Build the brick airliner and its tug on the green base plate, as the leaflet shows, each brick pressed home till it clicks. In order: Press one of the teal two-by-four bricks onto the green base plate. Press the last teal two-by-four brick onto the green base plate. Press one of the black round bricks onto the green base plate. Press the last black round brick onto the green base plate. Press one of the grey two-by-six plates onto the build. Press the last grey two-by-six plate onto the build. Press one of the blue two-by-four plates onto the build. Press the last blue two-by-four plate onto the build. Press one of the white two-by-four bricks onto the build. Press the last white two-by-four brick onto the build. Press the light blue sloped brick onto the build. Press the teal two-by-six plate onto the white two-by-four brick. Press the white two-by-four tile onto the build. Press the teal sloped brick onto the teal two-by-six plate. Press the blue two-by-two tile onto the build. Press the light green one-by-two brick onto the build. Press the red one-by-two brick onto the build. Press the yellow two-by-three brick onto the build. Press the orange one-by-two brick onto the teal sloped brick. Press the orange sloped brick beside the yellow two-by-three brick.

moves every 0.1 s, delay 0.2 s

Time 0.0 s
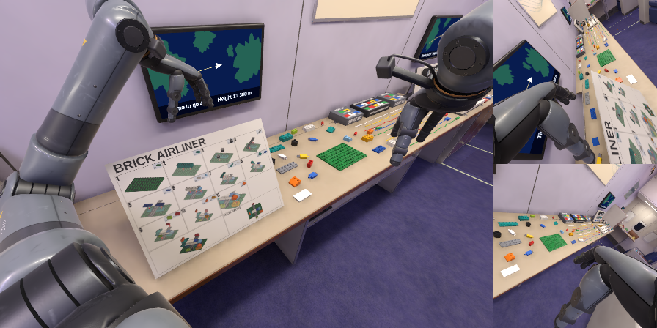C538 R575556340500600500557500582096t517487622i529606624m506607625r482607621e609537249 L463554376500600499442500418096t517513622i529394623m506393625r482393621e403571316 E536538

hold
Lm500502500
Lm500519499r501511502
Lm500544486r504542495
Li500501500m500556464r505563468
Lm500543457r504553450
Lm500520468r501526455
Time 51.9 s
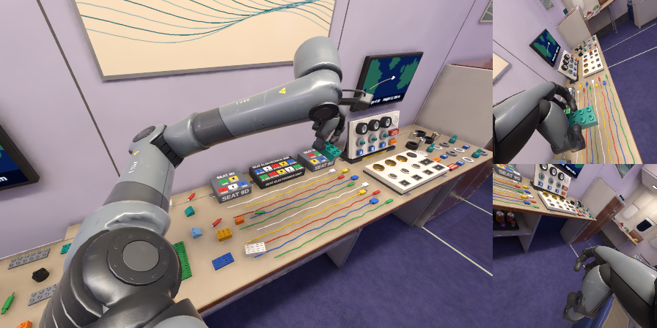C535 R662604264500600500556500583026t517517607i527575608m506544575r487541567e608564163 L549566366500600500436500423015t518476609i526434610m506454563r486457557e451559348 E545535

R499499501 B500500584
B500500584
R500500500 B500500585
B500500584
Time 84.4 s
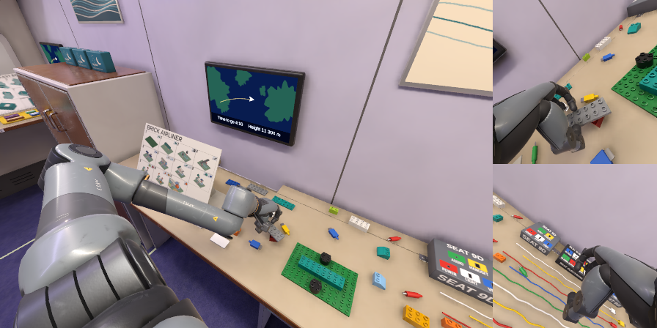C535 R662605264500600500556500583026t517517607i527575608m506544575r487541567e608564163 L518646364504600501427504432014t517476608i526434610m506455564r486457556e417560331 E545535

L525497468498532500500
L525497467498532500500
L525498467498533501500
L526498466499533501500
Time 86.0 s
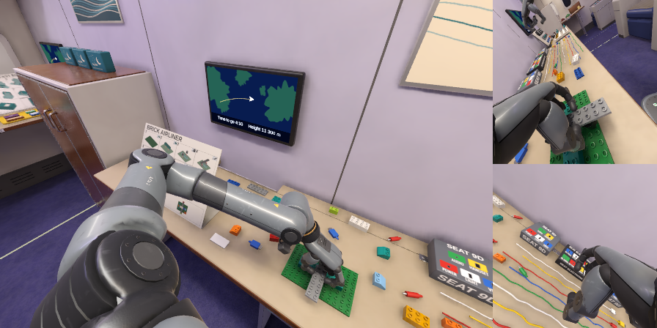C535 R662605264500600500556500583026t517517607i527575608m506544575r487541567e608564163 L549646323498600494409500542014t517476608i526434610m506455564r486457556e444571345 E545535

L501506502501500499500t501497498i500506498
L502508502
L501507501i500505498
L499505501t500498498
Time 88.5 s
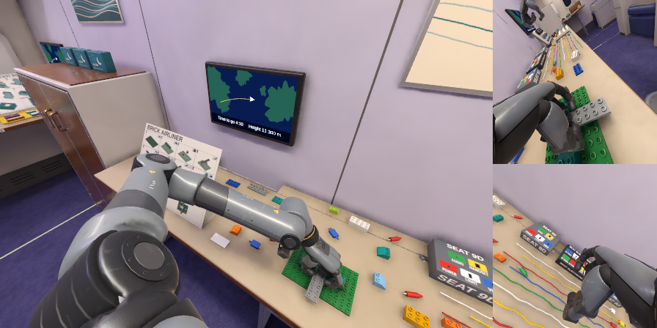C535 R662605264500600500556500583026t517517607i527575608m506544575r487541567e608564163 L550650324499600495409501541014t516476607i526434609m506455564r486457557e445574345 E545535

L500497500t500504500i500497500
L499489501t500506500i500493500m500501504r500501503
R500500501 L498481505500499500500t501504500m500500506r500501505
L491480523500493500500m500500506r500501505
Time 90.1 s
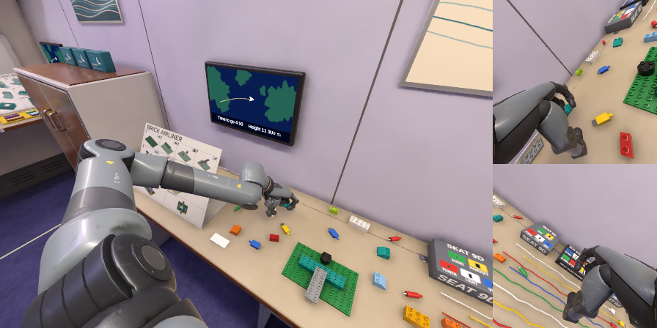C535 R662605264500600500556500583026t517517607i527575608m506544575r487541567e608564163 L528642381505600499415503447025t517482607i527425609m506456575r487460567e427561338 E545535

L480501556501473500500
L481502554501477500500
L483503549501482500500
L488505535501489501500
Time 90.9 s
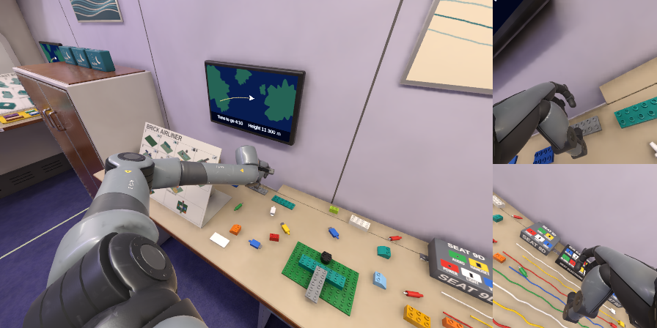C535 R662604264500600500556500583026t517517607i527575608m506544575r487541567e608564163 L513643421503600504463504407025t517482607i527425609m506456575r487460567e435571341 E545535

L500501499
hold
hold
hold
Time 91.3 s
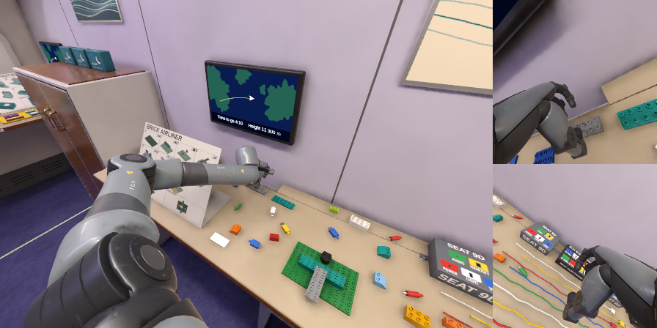C535 R662604264500600500556500583026t517517607i527575608m506544575r487541567e608564163 L513644422503600504464505407025t517482607i527425609m506456575r487460567e435572341 E545535

L500500499
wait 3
L499513500500501500500
L499526499500502500500
L500528499
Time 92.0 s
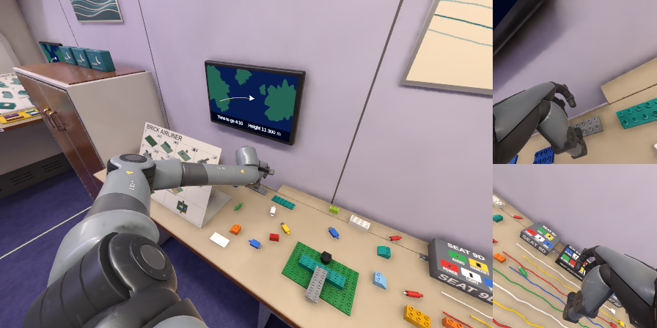C535 R662604264500600500556500583026t517517607i527575608m506544575r487541567e608564163 L513644422503600504463505407025t517482607i527425609m506456575r487460567e435572341 E545535

R500500500 L500522500
L500516500
L500510500t500497500i500502500e503503500
L499510499t500495500i500504501
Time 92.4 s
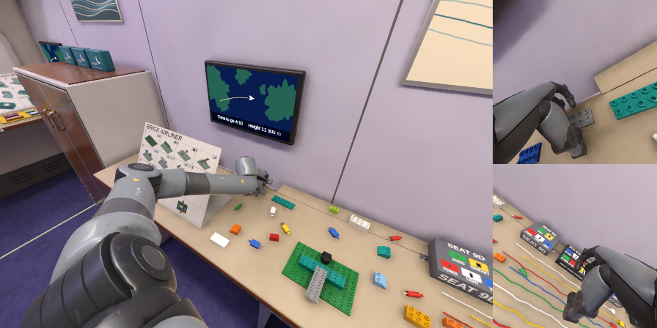C535 R662604264500600500556500583026t517517607i527575608m506544575r487541567e608564163 L513655421503600504462505408025t517482607i527426608m506456575r487460567e437578341 E545535

L499511499i500503502
Li500503502
Lt500498500i500503502
Lt500498500
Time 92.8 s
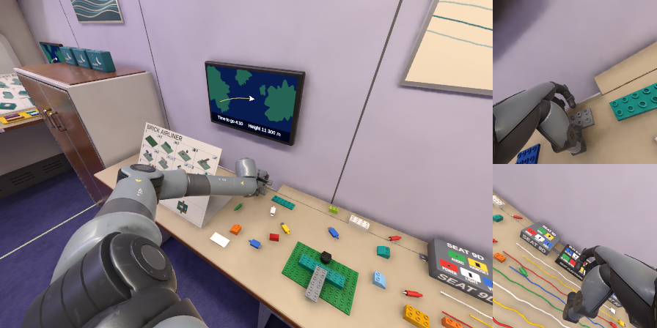C535 R662604264500600500556500583026t517517607i527575608m506544575r487541567e608564164 L514655423504600506462507408020t517478607i526428607m506456575r487460567e438579341 E545535

Lt500498500i500503502
Lt500498500
Lt500498500i500503502
Lt500498500i500503502
Lt500498500i500499502
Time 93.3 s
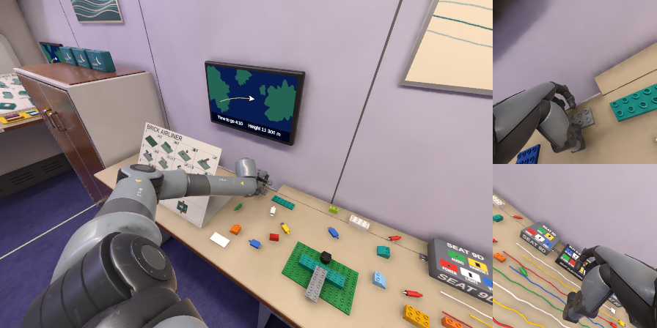C535 R662604264500600500556500583026t517517607i527575608m506544575r487541567e608564164 L514655423504600506462507408017t518475607i526428607m506456575r487460567e438579341 E545535

Lt500498500
hold
Lt500498500i500499502
Lt500502500
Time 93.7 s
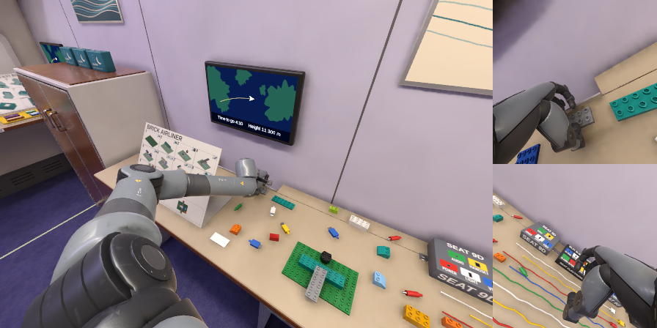C535 R662604264500600500556500583026t517517607i527575608m506544575r487541567e608564164 L514655423504600506462507408015t518473607i526428607m506456575r487460567e438579342 E545535

Lt500500499i500502501m500500498r500500498
Lt500498498i500504500m500500497r500500497
Lt500496498i499505500
Lt500497499m500500497r500500497
Lt500498500m500500497r500500497
Lm500500497r500500497
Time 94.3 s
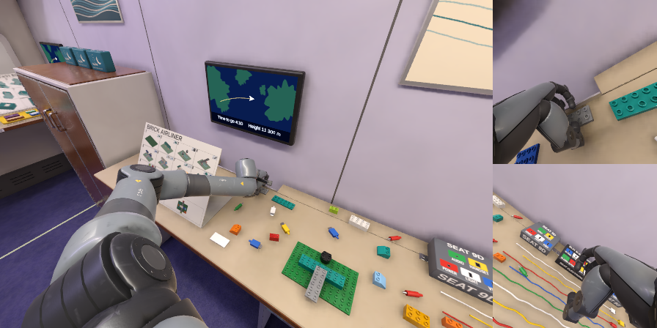C535 R662604264500600500556500583026t517517607i527575608m506544575r487541567e608564163 L513655423504600506462507408011t518471606i526430606m506456572r487460564e438579341 E545535

Lt500499500i500503501m500500497r500500497
Lt500499500m500500497r500500497
Lt500499500i500504501m500500497
Lt500499500m500500497r500499498
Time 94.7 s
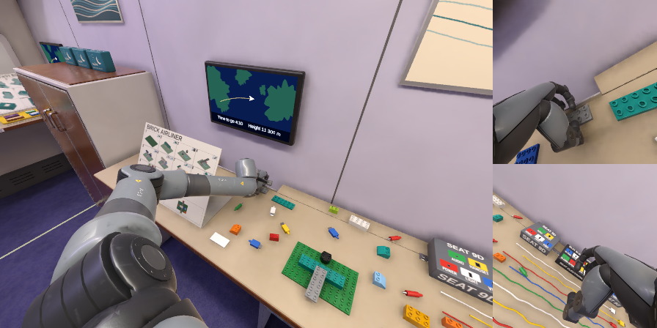C535 R662604264500600500556500583026t517517607i527575608m506544575r487541567e608564163 L514655423504600506462507408009t518469606i526431606m506456568r487460560e438579341 E545535

Lt500498500i500502502m500500497r500499498
Li500502502
L499507498t500498500m500499498r500499499
L498505498i500502502
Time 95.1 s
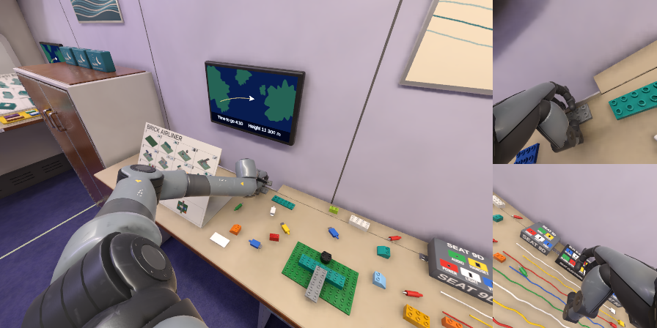C535 R662604264500600500556500583026t517517607i527575608m506544575r487541567e608564163 L513656422504600505462507408006t518468606i526434605m506456565r487459558e438579341 E545535

L499504499t500498499i500502501r500499499
L499503499t500497499i500502501
L499502499i500502501
L499501499i500502501
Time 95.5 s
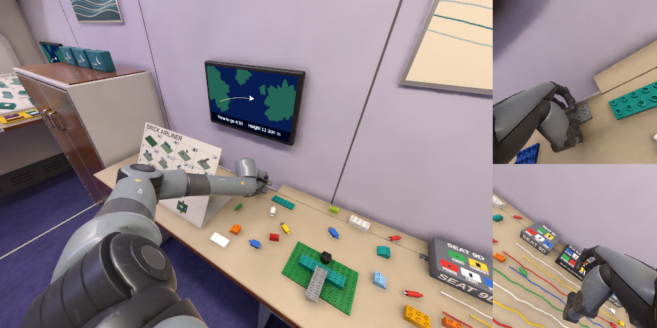C535 R662604264500600500556500583026t517517607i527575608m506544575r487541567e608564163 L513655422504600505462506408005t518467606i526436606m506455563r486458557e438578341 E545535

L499500499t500497499i500503501
L499499499t500496499
L499493499i500503500
L500485499t500497500
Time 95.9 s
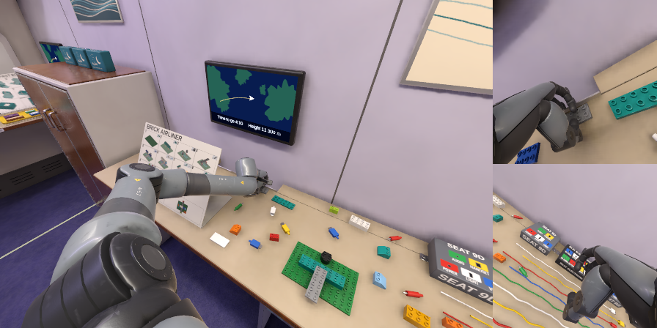C535 R662604264500600500556500583026t517517607i527575608m506544575r487541567e608564163 L513655421503600504462505408002t518465606i525438607m506455563r486458556e437578341 E545535

L507479488500505500500t500498500i500502500
L516478469500512500500t500497500i500502500
L516484467500513500500t500500502i500502502m500501512r500502511
L508493483t500499502i500502502
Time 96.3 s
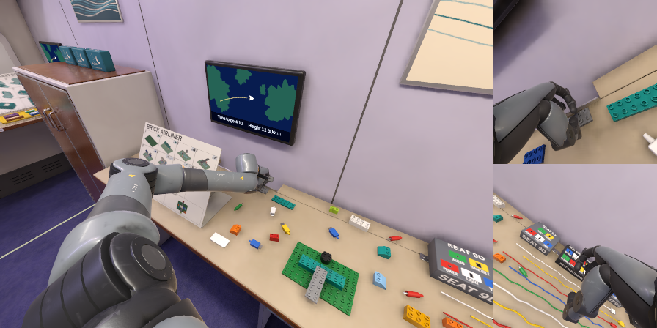C535 R662604264500600500556500583026t517517607i527575608m506544575r487541567e608564163 L515648417503600504457505410000t518462605i525441607m506455563r486458556e435574341 E545535

Lt500499502i500503502
L500501501499500500500t500497501i500504501r500500503
Lt500497500i500505500
Li499505500
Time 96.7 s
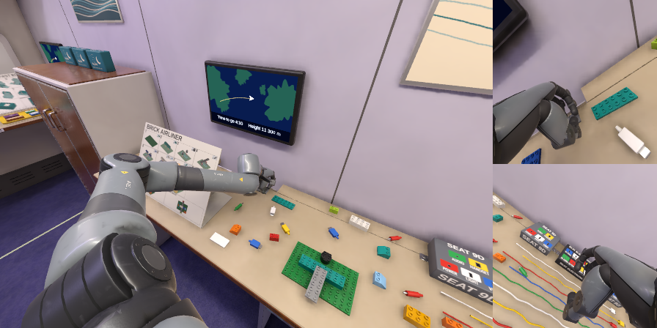C535 R662604264500600500556500583026t517517607i527575608m506544575r487541567e608564163 L519646411504600504449505414000t518461607i525443609m506456575r487460567e432571340 E545535

L499498502501499500500t499500500i500503500
L496496509502495499500t499507502i500494501
L491495518505489498500t500515500i501484500
L488492525509481496500t500520500i502479499
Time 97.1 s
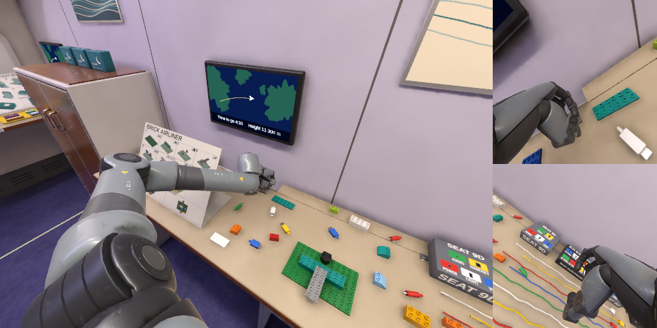C535 R662604264500600500556500583026t517517607i527575608m506544575r487541567e608564163 L518645412504600504450506413000t517460608i524447610m506456575r487460567e432571340 E545535

L486490529511476496500t500517500
L485489532512476497500t500511500i501491499
L487493529511480498500t500505499
L491498521507487500500
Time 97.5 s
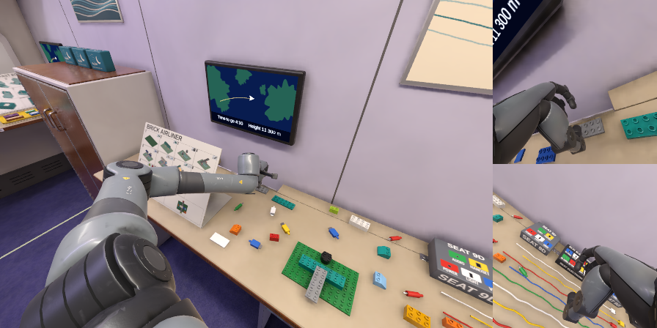C535 R662604264500600500556500583026t517517607i527575608m506544575r487541567e608564163 L513641424505598519478519404021t517479609i526427609m506456575r487460567e433575339 E545535

L495501512503494500500
L498502505
hold
hold
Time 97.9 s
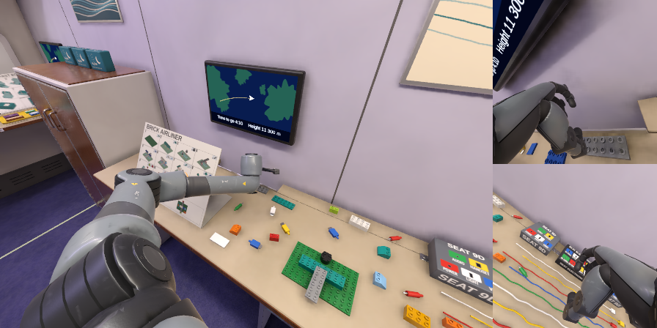C535 R662604264500600500556500583026t517517607i527575608m506544575r487541567e608564163 L509640432502596528494528404025t517482607i527425609m506456575r487460567e437581340 E545535

hold
hold
L502513500
L504525500
L504528500
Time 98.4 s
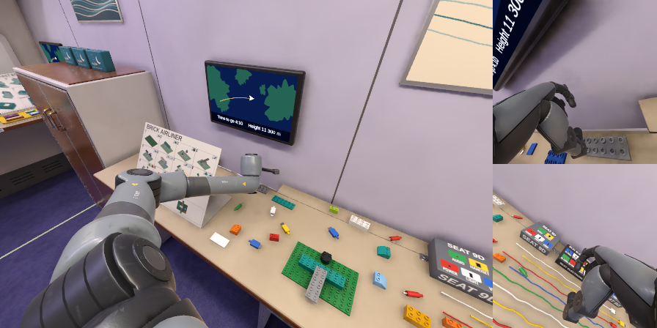C535 R662604264500600500556500583026t517517607i527575608m506544575r487541567e608564163 L509641432502596528494528404025t517482607i527425609m506456575r487460567e437581340 E545535

L502523500e507509499
L500517500
L500510500
L499507499
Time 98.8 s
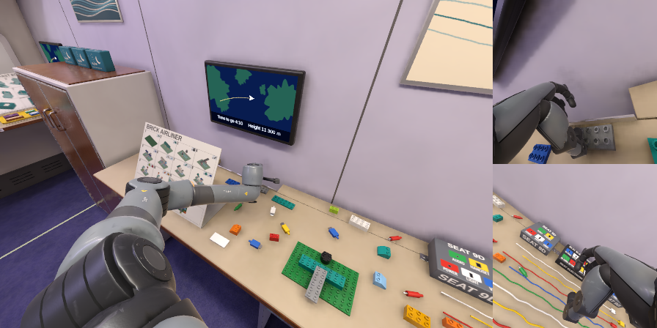C535 R662604264500600500556500583026t517517607i527575608m506544575r487541567e608563163 L510652432502596528494528404025t517482607i527425609m506456575r487460567e441586339 E545535

L499508500
hold
Lt500502502
hold
Lt501503502
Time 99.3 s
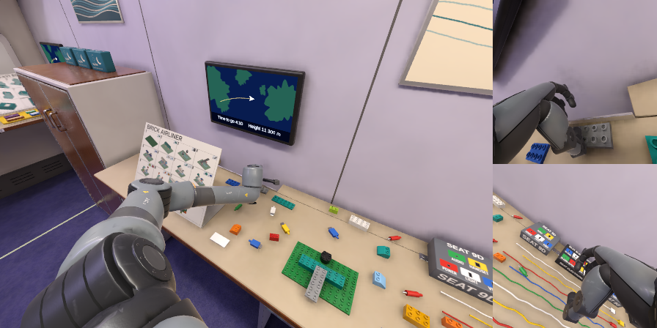C535 R662604264500600500556500583026t517517607i527575608m506544575r487541567e608564164 L511653432502596527494528404024t517481606i527425609m506456575r487460567e442587340 E545535

L499508499t501503502
L497506492
L496504482t501504502
L494503475
L493503472t500506502
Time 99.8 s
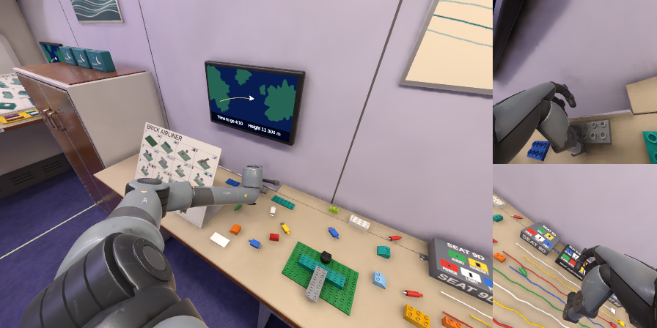C535 R662604264500600500556500583026t517517607i527575608m506544575r487541567e608564163 L510653430502596527494527404023t518480607i527425609m506456575r487460567e440587339 E545535

L494504473t500506502
L496504478t499506502
L497504487
hold
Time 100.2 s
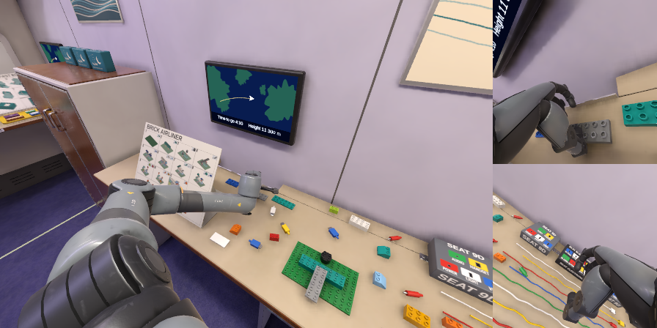C535 R662604264500600500556500583026t517517607i527575608m506544575r487541567e608564163 L508652419502596528494528404024t518481608i527425609m506456575r487460567e433585336 E545535

L499502498t499505501
L499498499
L499492499
L499486499499501501500
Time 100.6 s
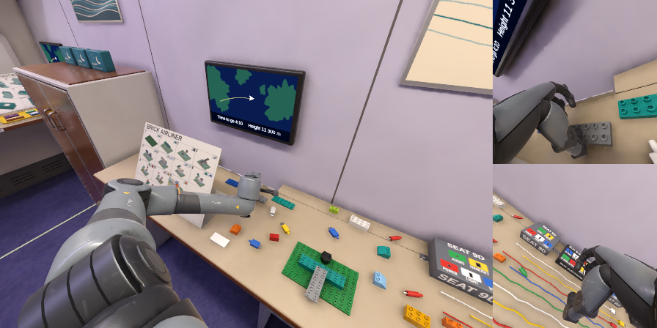C535 R662604264500600500556500583026t517517607i527575608m506544575r487541567e608564163 L508652417502596527494528404027t517484608i527425609m506456575r487460567e431584335 E545535

L499480497495506501500t500498499e492476504
L499479493491511501500t500496499
L498486490488514501500
L499495489487514502500
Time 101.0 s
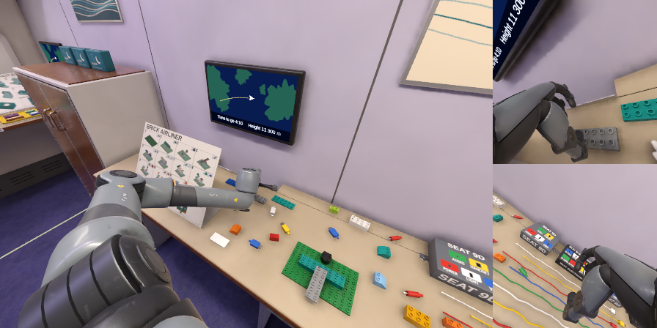C535 R662604264500600500556500583026t517517607i527575608m506544575r487541567e608564163 L507646415503597523488523403029t517486608i527425609m506456575r487460567e429579336 E545535

L499500491490511502500
L500501493494507501500
L499501496
hold
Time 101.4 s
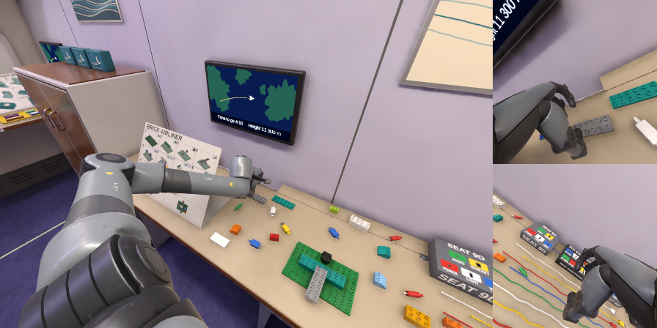C535 R662604264500600500556500583026t517517607i527575608m506544575r487541567e608563163 L507644411503600506470507405026t517483608i527425609m506456575r487460567e426569337 E545535

hold
hold
L505513498499503500500
L509525496499506501500
L507528497
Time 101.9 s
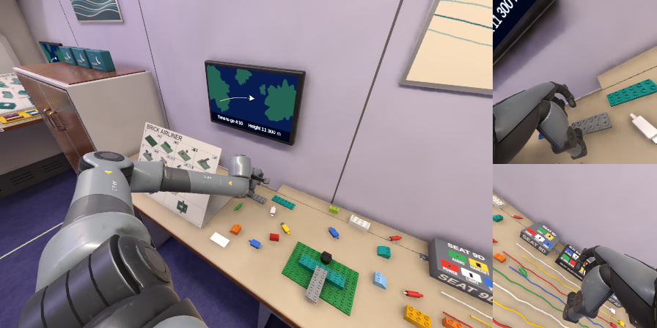C535 R662604264500600500556500583026t517517607i527575608m506544575r487541567e608564163 L507644410503600505469506405026t517483608i527425609m506456575r487460567e425568337 E545535

L503522500501501500500
L500516500
L499510500t501498500i500503500
L500506500t500495500i499505500
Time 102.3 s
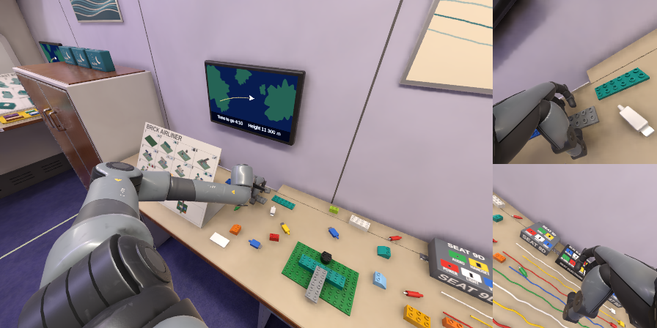C535 R662604264500600500556500583026t517517607i527575608m506544575r487541567e608563163 L509654409502600504464505407026t517483608i527425609m506456575r487460567e428575337 E545535

L500504500
L500504500i499505500
Li500505500
Lt501497500i500505500
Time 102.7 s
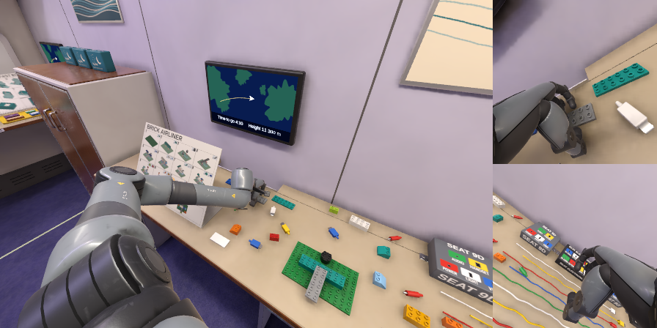C535 R662604264500600500556500583026t517517607i527575608m506544575r487541567e608564163 L509657409503600505464505407022t517481607i526429609m506456575r487460567e429577337 E545535

Lt501497500i500505500
Lt501496500i500505500
Lt500500501i500501500
Lt501498500i500502499m500500499r500500499
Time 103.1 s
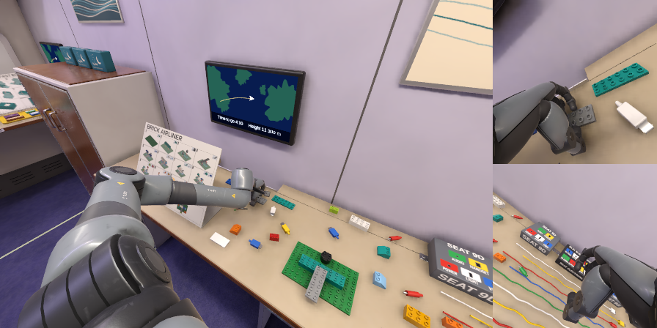C535 R662604264500600500556500583026t517517607i527575608m506544575r487541567e608564163 L509657409503600505464505407016t517478607i526435609m506456575r487460567e429577337 E545535

Lt501497500i500504498m500500497r500500497
Li500503498
L499503501t500496499i499505498m500500497r500500497
L499502501i499506498m500500497r500500497
L499501501t500496499i499507497m500500497r500500497
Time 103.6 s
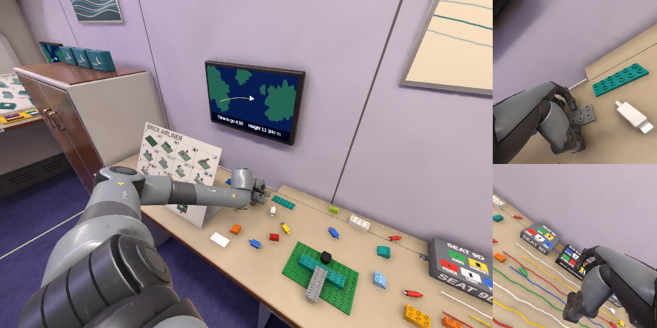C535 R662604264500600500556500583026t517517607i527575608m506544575r487541567e608564163 L509657409503600505464505407015t517476608i526434609m506456573r487460564e429577337 E545535

L499500500i499508497m500500497r500500497
hold
L500499500t500496498m500500497r500500497
L500498500
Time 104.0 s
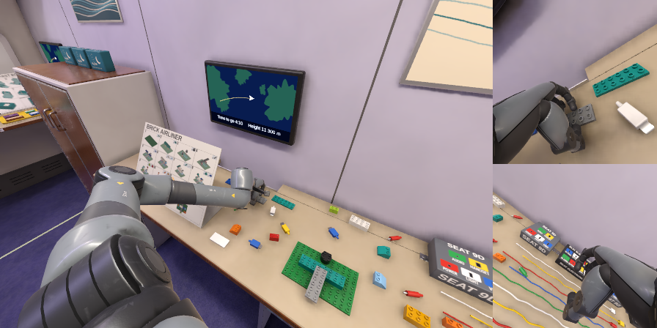C535 R662604264500600500556500583026t517517607i527575608m506544575r487541567e608564163 L509656409503600505464505407014t517476608i526434609m506456569r487460561e428577337 E545535

L500495500
L500489500t501496498m500500497r500499498
L502482497500502500500
L512478483500508500500
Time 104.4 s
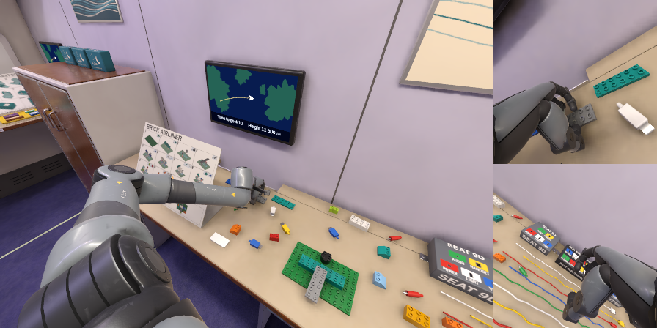C535 R662604264500600500556500583026t517517607i527575608m506544575r487541567e608563163 L509655409503600505464505407014t517476608i526434609m506456566r487460558e428576337 E545535

L522479467499515500500m500499499r500499499e495480501
L528486459499522500500e498482502
L530493457499527500500
L529496458498529499500
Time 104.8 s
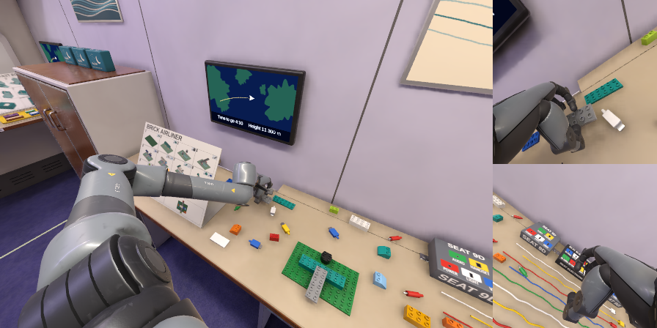C535 R662604264500600500556500583026t517517607i527575608m506544575r487541567e608564163 L516646399503600504449505414014t517476608i526434610m506455564r487458557e426570337 E545535

L528497460498529500500
L527497462498529500500
L526498463498530500500
L525498464498530500500
